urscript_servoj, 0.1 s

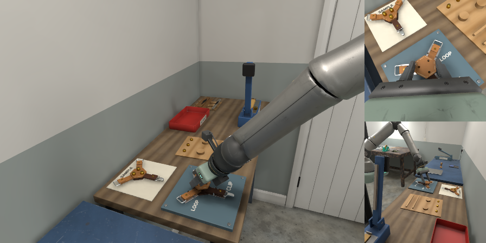R joints -49 45 -39 113 -37 6 -90, 608 80 51, 54 -31 -78, -49 -87 0, 53. Torso joints 542. Base. Camera 409 617 516, 39 -82 -41, -91 -41 -5
servoj([-0.8619, 0.7866, -0.6868, 1.9729, -0.6417, 0.1099, -1.5692])
rq_move(132)
set_torso([0.542])
set_base([0.000, 0.000, 0.0000])

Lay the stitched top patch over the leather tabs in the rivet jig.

servoj([-0.8535, 0.7866, -0.6773, 1.9745, -0.6401, 0.1042, -1.5689])
rq_move(155)
